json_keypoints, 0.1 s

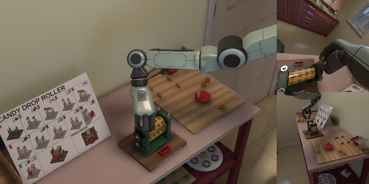R 551 445 187, 0 0 -100, -76 65 0, 16, tips 20 39 148, 31 74 149, 8 75 149, -13 52 67. Base. Camera -197 1321 1358, 51 -56 -66, -74 -67 0
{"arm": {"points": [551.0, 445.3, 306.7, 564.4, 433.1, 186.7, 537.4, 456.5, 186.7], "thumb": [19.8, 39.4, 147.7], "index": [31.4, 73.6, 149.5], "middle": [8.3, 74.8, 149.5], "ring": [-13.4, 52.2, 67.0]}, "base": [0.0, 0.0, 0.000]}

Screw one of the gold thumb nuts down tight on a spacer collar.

{"arm": {"points": [551.7, 443.3, 305.5, 559.5, 436.0, 185.5, 543.7, 449.6, 185.5], "thumb": [24.4, 75.1, 131.4], "index": [27.4, 53.2, 141.6], "middle": [7.0, 54.6, 140.2], "ring": [-13.4, 52.3, 67.0]}, "base": [0.1, 0.0, 0.000]}
